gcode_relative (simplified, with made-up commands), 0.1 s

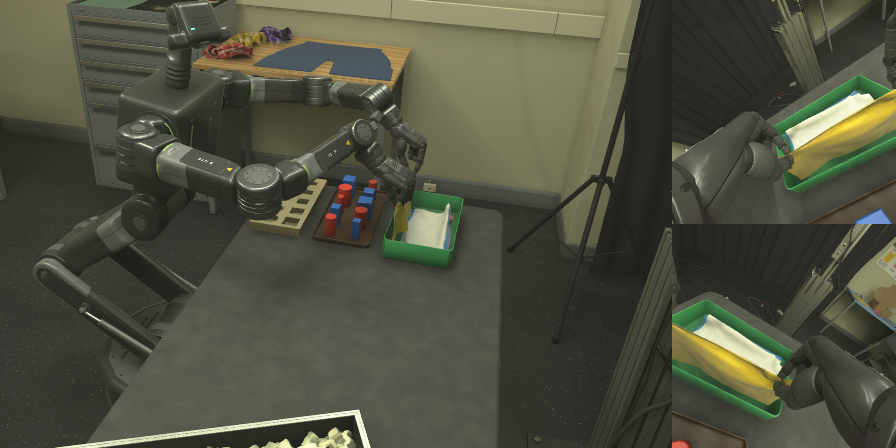R 658 3 146, 9 12 -99, 100 -2 9, 0, tips 16 35 123, 17 49 123, 7 45 63, -10 43 56, -22 42 51. L 656 200 145, 8 -12 -99, -100 2 -8, 0, tips 16 -39 123, 17 -54 124, 7 -45 63, -10 -43 56, -22 -42 51. Base. Camera 815 -1442 932, -19 84 -51, 97 24 4

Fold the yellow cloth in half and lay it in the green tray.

T1 G91 G1 X0.8 Y-0.3 Z-4.6
T2 G91 G1 X1.6 Y0.0 Z-4.9 A-0.1 B-0.4 C0.0 S0.1
